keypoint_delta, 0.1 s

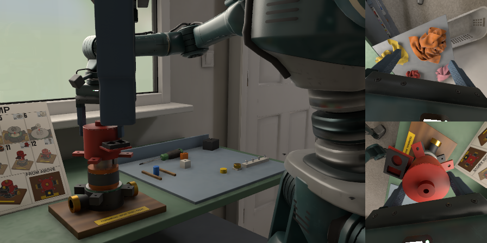R -205 181 896, 0 100 0, -98 0 20, 91. L -47 28 278, 0 100 0, 12 0 -99, 110. Base. Camera 393, 0 17 99, 100 0 0

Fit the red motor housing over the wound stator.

R500504500491500502508500499 L500500500 B500500500
